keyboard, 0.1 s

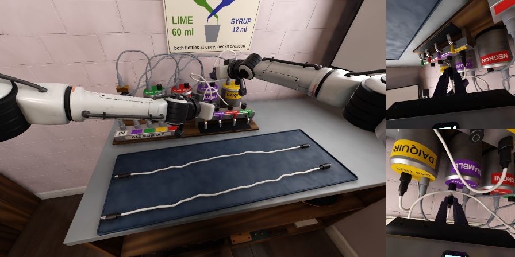R 103 247 698, -33 40 85, -93 0 -36, 16. L 69 303 509, 44 41 80, -88 0 48, 16. Base. Camera 470, 0 65 76, 100 0 0

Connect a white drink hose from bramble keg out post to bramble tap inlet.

R> d1 f1 s2 x16 L> x16
